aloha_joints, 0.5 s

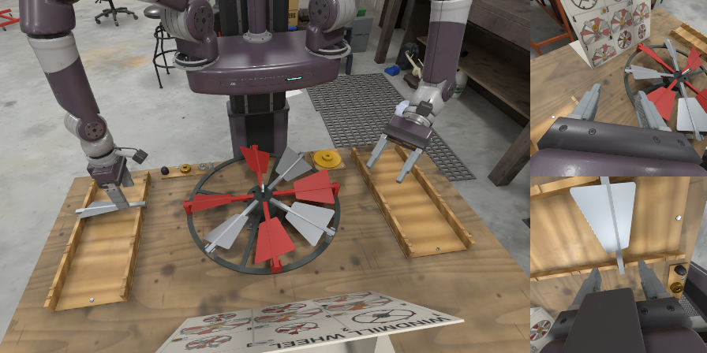R joints 43 46 21 107 4 7 42, 311 -419 94, 0 1 -100, -100 -1 0, 68. L joints 34 23 54 90 86 52 17, 438 230 198, 50 -60 -62, -77 -64 0, 62. Torso joints 879. Base. Camera 876 -111 672, -70 9 -71, 15 99 -2
[0.588, 0.394, 0.942, 1.577, 1.498, 0.900, 0.290, 0.66, 0.750, 0.805, 0.362, 1.859, 0.075, 0.119, 0.736, 0.72, 0.879, 0.000, 0.000, 0.000]

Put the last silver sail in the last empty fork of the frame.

[0.588, 0.394, 0.943, 1.578, 1.499, 0.899, 0.289, 0.66, 0.765, 0.854, 0.365, 1.823, -0.019, 0.099, 0.828, 0.72, 0.879, 0.000, 0.000, 0.000]
